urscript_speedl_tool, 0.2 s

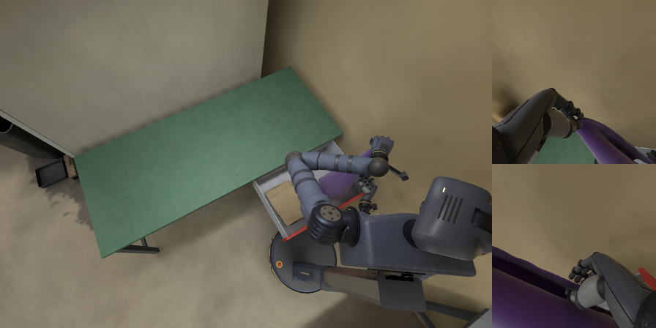R 680 1197 417, -34 0 94, 94 1 34, 18, tips 15 32 124, 21 64 125, 4 65 125, -13 65 122, -28 66 109. L 608 895 447, 25 90 36, -48 44 -76, 0, tips 17 -39 125, 27 -52 126, 5 -54 127, -12 -47 122, -28 -49 109. Base. Camera 2183, 1 92 38, 100 -1 0

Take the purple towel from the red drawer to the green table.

speedl(in_tool([0.000, 0.000, 0.000, 0.00, 0.00, 0.00]), a=5) # right
rq_move(241) # right
set_thumb([0.002, 0.028, -0.007]) # right
set_index([0.000, -0.015, -0.003]) # right
set_middle([0.000, -0.006, -0.003]) # right
set_ring([0.000, -0.010, 0.000]) # right
set_little([0.000, -0.007, 0.000]) # right
speedl(in_tool([0.000, 0.000, 0.000, 0.00, 0.00, 0.00]), a=5) # left
rq_move(255) # left
set_thumb([0.000, 0.000, 0.000]) # left
set_index([0.000, 0.000, 0.000]) # left
set_middle([0.000, 0.000, 0.000]) # left
set_ring([0.000, 0.000, 0.000]) # left
set_little([0.000, 0.000, 0.000]) # left
set_base([0.000, 0.000, 0.00])
